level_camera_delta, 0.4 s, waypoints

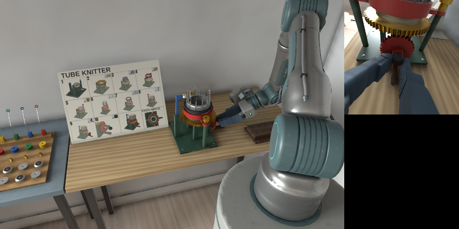R 186 674 862, -88 46 -9, -5 9 99, 21. Base. Camera 727, -2 60 80, 100 3 0

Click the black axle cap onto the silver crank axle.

R489500497500500500479 B500500500
